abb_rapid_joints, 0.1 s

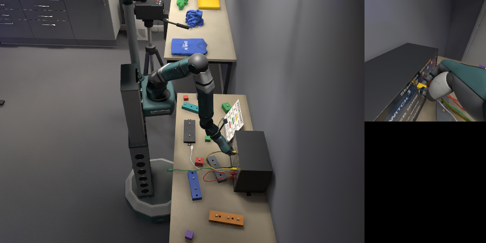R joints 46 43 130 -42 59, 445 -342 187, 65 8 -75, 2 -100 -9, 0, tips 14 37 123, 16 59 126, 7 45 63. Torso joints 835. Base. Camera 1 -1227 1423, 11 68 -73, 99 -14 2
MoveAbsJ [45.5,43.1,129.7,-41.9,59.2], vmax, fine, tool0;
g_MoveTo 0.3;
Set_thumb [13.7,37.0,123.0];
Set_index [15.6,59.4,125.6];
Set_middle [6.9,45.2,62.7];
Set_torso [835.5];
Set_base [0.0,0.0,0.0];

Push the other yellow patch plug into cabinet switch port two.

MoveAbsJ [44.5,43.5,128.4,-41.4,59.7], vmax, fine, tool0;
g_MoveTo 0.0;
Set_thumb [21.7,77.0,98.0];
Set_index [26.6,14.4,95.7];
Set_middle [6.8,45.3,62.7];
